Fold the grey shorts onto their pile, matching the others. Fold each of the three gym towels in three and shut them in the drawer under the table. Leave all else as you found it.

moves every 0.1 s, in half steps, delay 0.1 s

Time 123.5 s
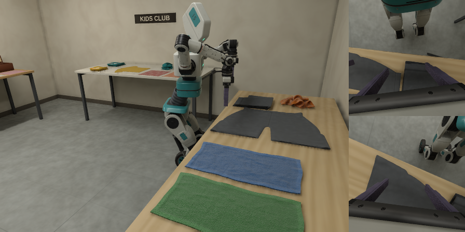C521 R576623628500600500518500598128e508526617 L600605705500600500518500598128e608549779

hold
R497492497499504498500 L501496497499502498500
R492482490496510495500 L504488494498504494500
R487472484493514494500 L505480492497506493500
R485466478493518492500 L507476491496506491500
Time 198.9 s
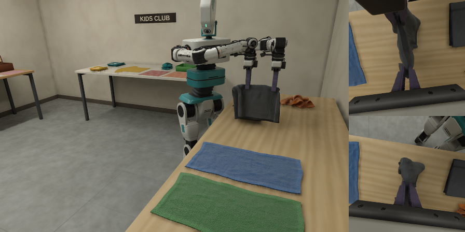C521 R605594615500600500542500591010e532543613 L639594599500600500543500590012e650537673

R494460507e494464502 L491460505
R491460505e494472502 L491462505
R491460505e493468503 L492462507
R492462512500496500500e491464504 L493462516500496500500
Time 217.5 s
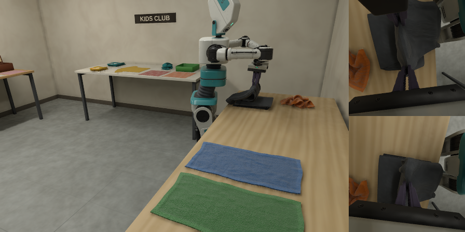C521 R646621709493600503410493543007e634547633 L662621742493600503410493542008e650544813

R518510491501500504500 L517508493
R518510491501498504500 L517510493503500503500
R518512491501498504500 L518512491503500503500
R522512489501500504500 L522512489501500504500
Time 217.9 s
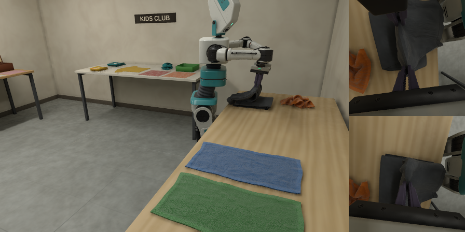C521 R650624707491599504410490542007e634549632 L666624741491599505410490542008e652545810

R524512489501500504500 L524514489501500504500
R524514489502500506500 L524514491502500506500
R524516489502500506500 L524516491502500506500
R524516489502500506500 L524516489502500506500
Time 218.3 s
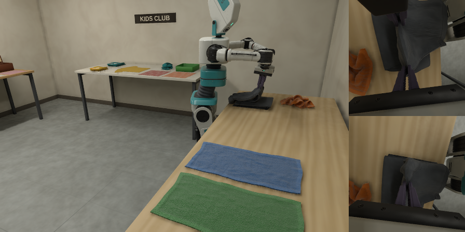C521 R656627704486599506411485542007e634553632 L672627738486599506411485542008e655548803

R524516489502500506500 L524516489504500505500
R524516489504500505500 L524516489504500505500
R525516488505500507500 L524518489502500506500
R525516488503500507500 L524518491503500507500
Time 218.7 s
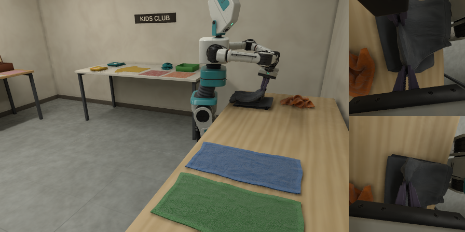C521 R661631701481598509411479542007e634556632 L677631735481598509412480542008e657550796

R524518489503500507500 L524518491505500507500
R522518489503500507500 L522518489505500507500
R522518489503500507500 L522518489503500507500
R521518492503500507500 L522518491503500507500
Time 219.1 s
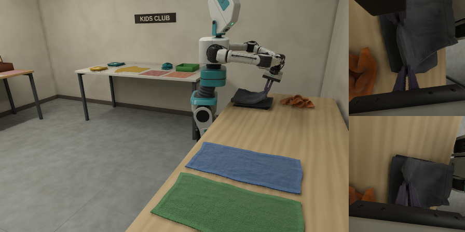C521 R666635699475596511413473541007e634560635 L682635733475596511413473541008e659554787

R520518490505500507500 L521516492505500507500
R518516491505500507500 L518516491505500507500
R518516491503500507500 L518516491502500506500
R517514493503500507500 L517516493502500506500
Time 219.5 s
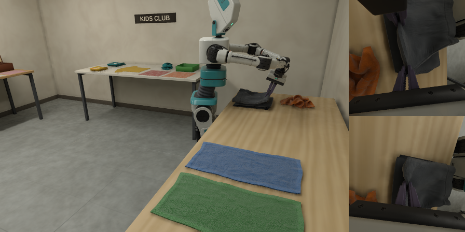C521 R669638697470594514415467540007e634562637 L685638731470594514415467540008e659556780

R515514494502500506500 L515514494504500505500
R512512493502500506500 L515512494504500505500
R510512494502500506500 L513512495504500505500
R511510496501500504500 L509512496504500505500
